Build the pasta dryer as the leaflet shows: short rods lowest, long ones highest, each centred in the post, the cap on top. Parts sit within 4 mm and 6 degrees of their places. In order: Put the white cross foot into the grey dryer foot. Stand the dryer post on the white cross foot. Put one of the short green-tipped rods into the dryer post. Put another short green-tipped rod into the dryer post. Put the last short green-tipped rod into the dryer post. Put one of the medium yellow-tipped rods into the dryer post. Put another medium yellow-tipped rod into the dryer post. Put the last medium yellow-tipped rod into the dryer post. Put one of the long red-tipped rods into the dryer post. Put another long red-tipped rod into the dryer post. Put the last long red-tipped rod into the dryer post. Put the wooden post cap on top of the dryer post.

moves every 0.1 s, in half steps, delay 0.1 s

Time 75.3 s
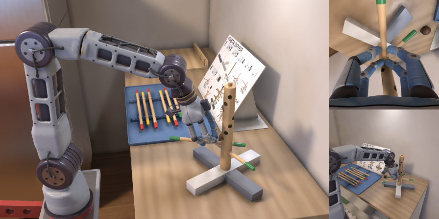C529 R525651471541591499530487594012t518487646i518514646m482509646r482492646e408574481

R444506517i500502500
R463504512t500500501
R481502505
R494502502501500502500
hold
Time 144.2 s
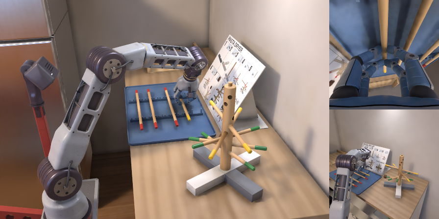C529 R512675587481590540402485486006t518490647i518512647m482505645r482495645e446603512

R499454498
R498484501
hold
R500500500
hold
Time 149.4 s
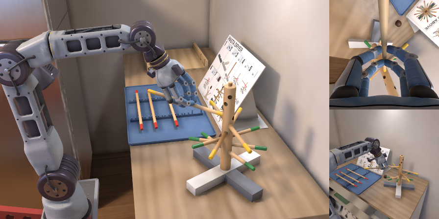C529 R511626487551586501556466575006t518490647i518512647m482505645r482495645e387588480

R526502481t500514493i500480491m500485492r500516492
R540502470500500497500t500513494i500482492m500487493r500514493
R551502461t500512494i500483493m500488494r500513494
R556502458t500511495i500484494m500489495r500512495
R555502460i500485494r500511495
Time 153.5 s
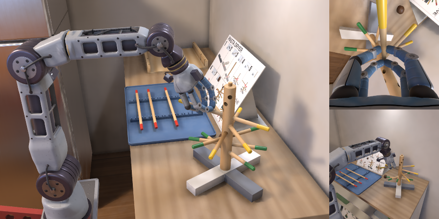C529 R525627476551586502556465575007t518488646i518511646m482506645r482494645e401587481

R514500491
R505500496
hold
R500500500
Rt500507497i500490496m500494497r500506497
Rt500502499i500497499m500498499r500502499
R498498501t500499500i500501500m500501500r500499500
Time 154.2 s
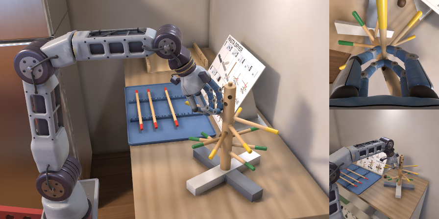C529 R529627473551586501556465575007t518488646i518511646m482506645r482494645e405587481

hold
Rt500499500i500501500m500501500r500499500
Rm500501500r500499500
Rt500497500i500503500m500503500r500497500
Rt500495500i500505500m500507501r500493501
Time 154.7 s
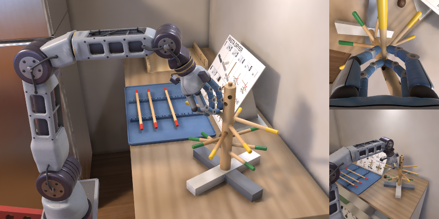C529 R529626473551586501556465575011t518486647i518513647m482508645r482492645e404587481

Rt500496500m500508501r500492501
R500496500t500501500i500499500m500504501r500496501
R496486501i500498500m500502501
R487474503498498501500r500500501
R475462513496492501500
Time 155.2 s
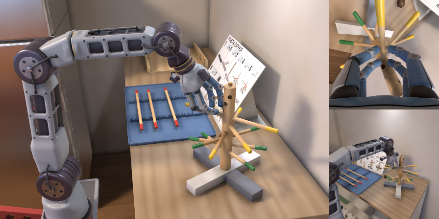C529 R528624473551586501556465575015t518484647i518515647m482515646r482485646e404587481

R460460528493480501500
R440470547487464503500
R429484564481448502500
R423502579477436501500
R423518589477430501500
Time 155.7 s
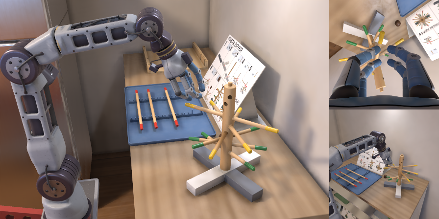C529 R514617485549587507529476593014t518485647i518515647m482515646r482485647e394587481

R430536594479428499500
R437548594480428498500
R443558591485430497500
R446562591489432499500
R446564591490434500500
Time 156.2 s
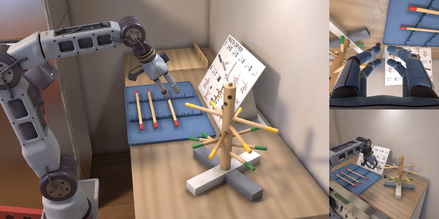C529 R496629511542589520465495594014t518485647i518515647m482515646r482485647e380589477

R445564590493432501500
R444568586495428504500
R444568583499426506500
R447568577502422509500
R450566575503420510500
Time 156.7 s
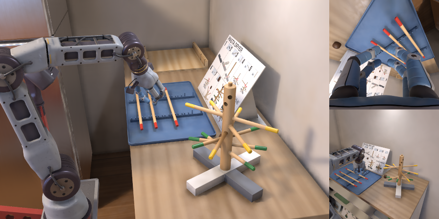C529 R480647534520591537415498552014t518485647i518515647m482515646r482485647e381589473

R456564570505422512500
R460558564506428513500
R469550560505444512500
R478540555502462509500
R486526543501482504500
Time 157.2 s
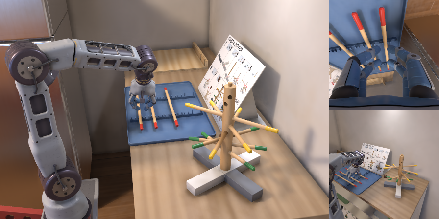C529 R469662552486590541401488492014t518485647i518515647m482515646r482485647e397587480

R495516528501494502500
R499506514
hold
hold
R498504510
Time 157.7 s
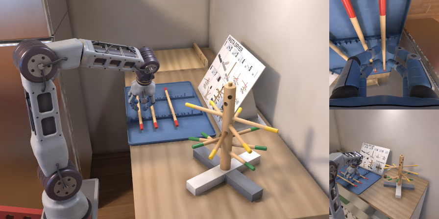C529 R467665558483590541402487486014t518485647i518515647m482515646r482485647e402587483

R495506525
R491510546
R489514561498500501500
R486520568
R488520567
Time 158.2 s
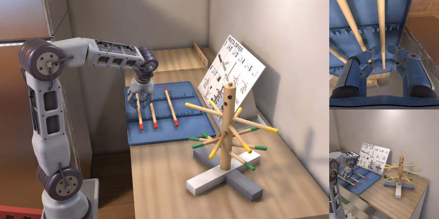C529 R465668568482590540402486486014t518485647i518515647m482515646r482485647e405587486

R488524557500502500500
R490526545
R496528527
R499526511
R500516503
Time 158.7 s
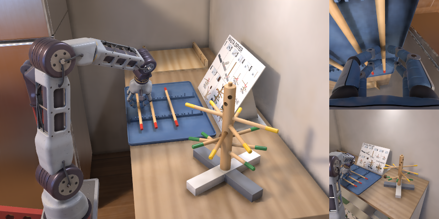C529 R463675580482590540402486487014t518485647i518515647m482515646r482485647e411588493

hold
hold
hold
R498502501t500504500i500497500m500497500r500504500
Rt500505500i500495500m500495500r500505500
Rt500503500r500506500
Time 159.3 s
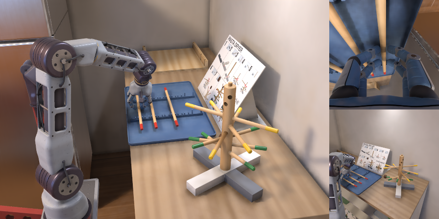C529 R463676581482590540402486487012t518486647i518514647m482514647r482487647e411588493

Rt500500499i500495500m500495500r500506500
Ri500500499m500495500r500506500
Ri500500499m500495500
Ri500498500m500497500r500501500
Rt500507497i500489496m500492495r500509495
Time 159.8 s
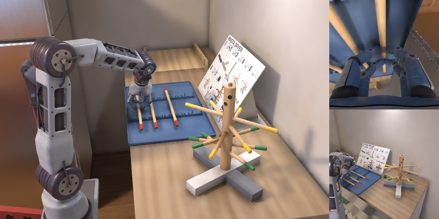C529 R463676581482590540402486487011t518485647i518512646m482508647r482493647e411588493

Rt500514494i500480491m500483490r500518489
Rt500518492i500474486m500477486r500524485
R500494500i500476487m500478488r500523487
R500466500m500479488
R500442500
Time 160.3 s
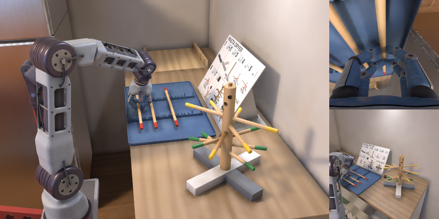C529 R463675581482590540402486487006t518487646i518509646m482506645r482496645e411588493

R500454500
hold
hold
R500500500
R502498499
R500488497
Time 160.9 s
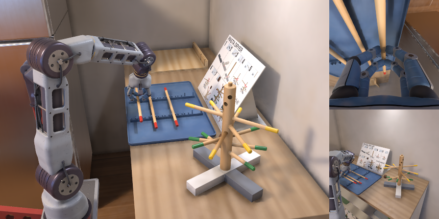C529 R463667581482590540402486487006t518487646i518509646m482506645r482496645e410588491

R501478492500502500500
R504466473499510496500
R507456452501520492500
R511450426500532487500
R513450406499538486500
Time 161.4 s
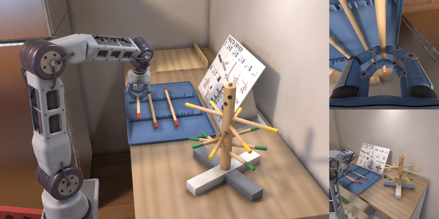C529 R464660575488590541401489495006t518487646i518509646m482506645r482496645e404587486

R515450396497542484500
R516450394497544484500
R516450394496544485500
R516450394493544488500
R517450392492544491500
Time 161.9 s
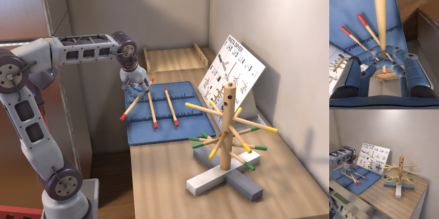C529 R469647548517591539406503533006t518487646i518509646m482506645r482496645e382589468

R517450392494542492500
R516450394495542494500
R516448394495544494500
R517448392496544495500
R517448392497544497500
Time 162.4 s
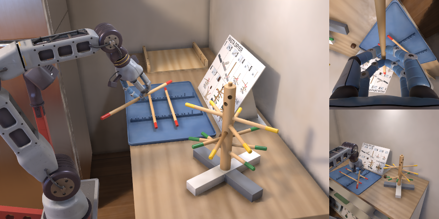C529 R473633518536590525427511567006t518487646i518509646m482506645r482496645e366593467

R516448394497544497500
R514450392497544497500
R516454391500546497500
R518460389502548499500
R522476391501548502500
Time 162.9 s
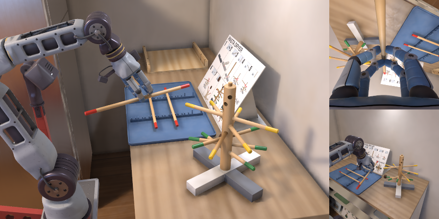C529 R477620489545589508460513591006t518487646i518509646m482506645r482496645e360594479

R528494396504544505500
R535512417506534508500
R538522443505524509500
R543518470502512506500
R541510490500506503500
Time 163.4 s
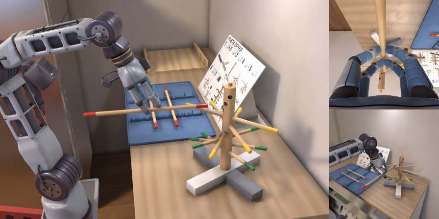C529 R484619465542591497492507599006t518487646i518509646m482506645r482496645e371591488

R527504498
R511500501
R503498500
hold
hold
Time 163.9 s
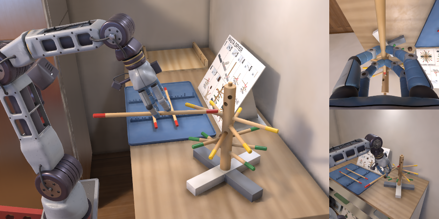C529 R490620464540591496495507600006t518487646i518509646m482506645r482496645e377589486

hold
R509500505
R518500509
R514500507502498499500
hold
R500500500500500500500
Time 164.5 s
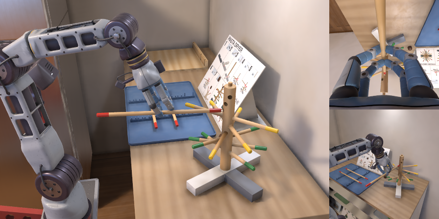C529 R493620465541591496494506600006t518487646i518509646m482506645r482496645e379589485

hold
hold
R504498499
R512498498
R516500500
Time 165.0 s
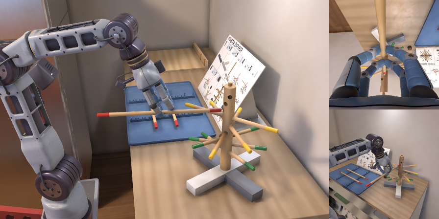C529 R493620465541591496494506600006t518487646i518509646m482506645r482496645e379589485

R516500500
R516500500
R514500501
hold
hold
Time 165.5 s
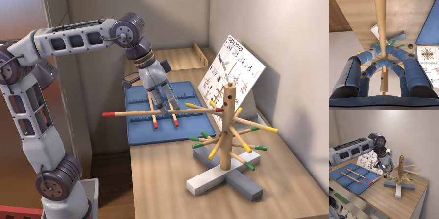C529 R497620465540591496494506600006t518487646i518509646m482506645r482496645e383588484

R500500500
hold
R503500500t500515493i500478489m500481490r500520489
R514500501t500513495i500481491m500483492r500517491
R530502501t500511495i500483492m500486493r500515492
R549502503t500510496i500485493m500487494r500514493
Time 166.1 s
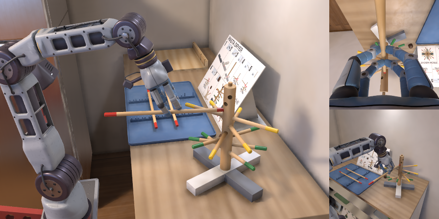C529 R499620465541591496494506600006t518487646i518509646m482506645r482495645e384588484

R563502505i500486494m500488494r500513494
R569502505t500509496i500487494r500512494
R569502505500500500500i500488495m500489495
R571502504r500511495
R568502504498500501500t500509497m500490496
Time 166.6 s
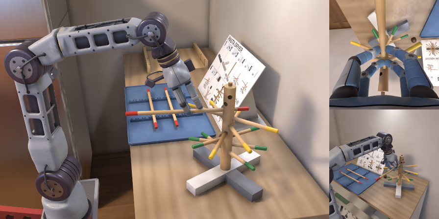C529 R515620466540592496494507600007t518487646i518509646m482506645r482495646e400587481

R555502504
R538502502
R520502502
Ri500489495r500510495
hold
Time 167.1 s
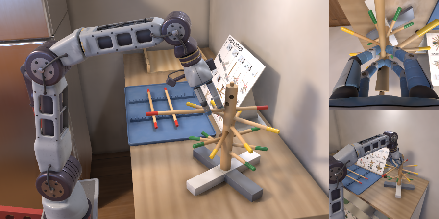C529 R528621467539592496494507600007t519487647i518509646m482507646r482495646e413588480

hold
Rt500504498i500494498m500495498r500505498
R497500500t500499500i500499500m500499500r500500501
Ri500501500m500501500r500499500
R497502500
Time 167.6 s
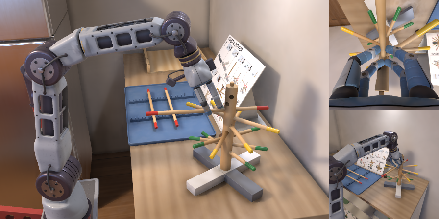C529 R527621467540592496494507600009t519485647i518510647m482507646r482494646e413588480

R492502499t500500499i500501499m500501499r500499499
R480500498t500499500i500501500m500501500
R461502496t500495500i500505500m500505500r500495500
R442504493t500494500i500507500m500509500r500490500
R432504494t500496500i500506500r500490501
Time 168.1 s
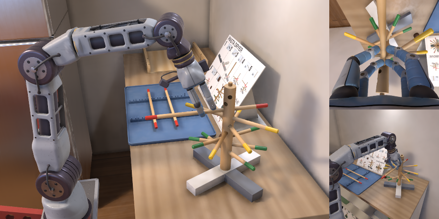C529 R521621466540592496494507600015t519482647i518513647m482510646r482491646e408587480

R435506494t500500499m500506501
R452504495t500502500i500501500
R469502497r500498500
hold
hold
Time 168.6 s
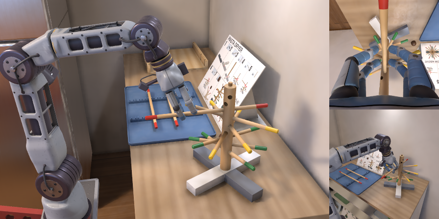C529 R508622465540592496494507600021t519481647i518518647m482518647r482483646e393587482

R500500500
hold
Rt500502500i500498500m500498500r500501500
R496500501t500505500i500495500m500494500r500504500
R493500501t500505500
Rt500505500i500495500m500494500r500504500
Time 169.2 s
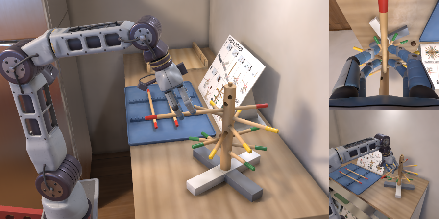C529 R507622465540592496494507600015t519485647i518515647m482515647r482484646e393587482

Rt500504500i500495500r500505500
Rt500501500i500499500m500499499r500502500
Rt500503498i500495497m500495497r500504498
R506494501t500507496i500490495m500490495r500508496
R517490502t500509496i500487494m500488495r500511495
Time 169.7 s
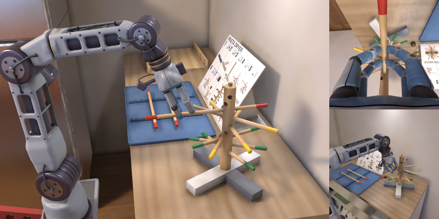C529 R507622465540592496494507600009t519488646i518512646m482509645r482489646e392587482

R534490500
R548492502
R554496502
R552500504
R542502504
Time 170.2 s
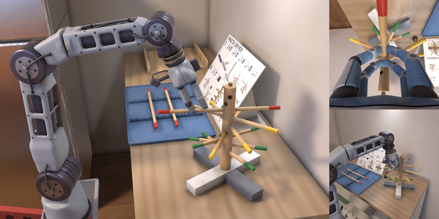C529 R518620466539592496494507600007t519489646i518512646m482505644r482493644e402587481

R528502503
R514500501
hold
hold
hold
Rt500504499i500494498m500497499r500503499
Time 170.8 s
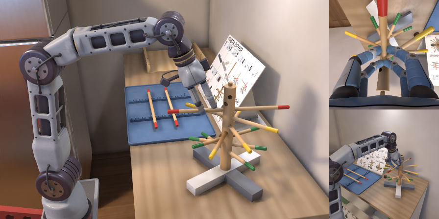C529 R523620466539592496494507600007t519489646i518512646m482505644r482493644e409587480

R500498500t500501500i500499500m500499500r500501500
Rt500499500i500501500m500501500r500499500
hold
Rt500499499i500501499m500501499r500499499
Rt500499500m500501500r500499500
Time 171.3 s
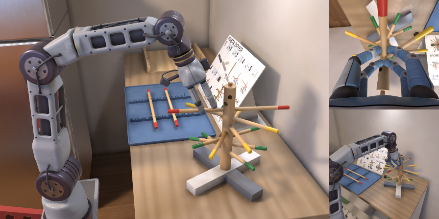C529 R523620466540592496494507600010t519487646i518513646m482506644r482491644e409587480

Rt500496500i500504500m500504500r500497500
hold
Rt500501500i500500501m500503501r500499501
R496490501t500502500m500504502r500498502
R490478500t500502500m500504502r500498502
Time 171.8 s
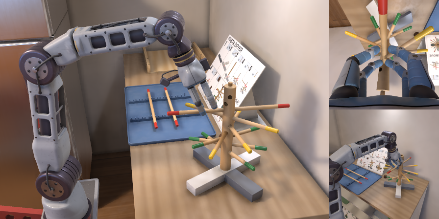C529 R523620466540592496494507600015t519485646i518516646m482510644r482489645e409587480

R480470511500496500500i500499500m500504501r500497501
R471468524499490498500t500499500m500503501
R456484550497482497500
R443508573497472497500
R437528591498462494500
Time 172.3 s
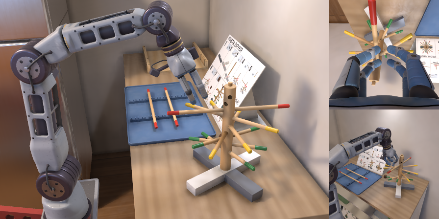C529 R515614474541591498484509598014t519485646i518515646m482514646r482486646e402587481

R435538600498456494500
R440548607499452498500
R449556607498450501500
R456560607498450504500
R460562606498450507500
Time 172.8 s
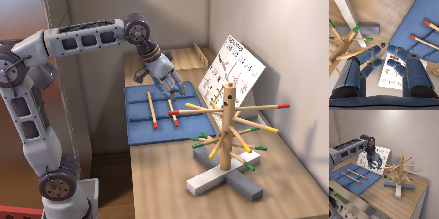C529 R500627502541590514445512583014t519485646i518514646m482514646r482485646e384588479

R463566606498448510500
R464568607499448511500
R466570606503444513500
R466574603507436515500
R467576598512428518500
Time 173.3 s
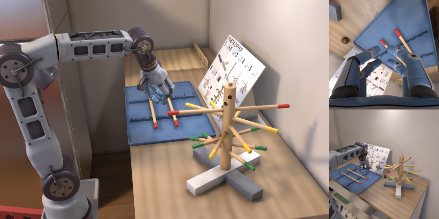C529 R489645531521593529411506546014t519485646i518514646m482514646r482485646e388587477

R468576596513424523500
R475570589513434523500
R480560579511448520500
R486542561507468512500
R492526543504486505500
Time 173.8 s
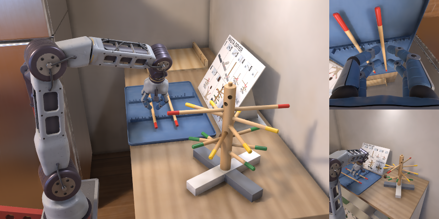C529 R481663555484590540401487490014t519485646i518514646m482514646r482485646e408587486

R498512525
hold
hold
hold
R499502511
R496506527
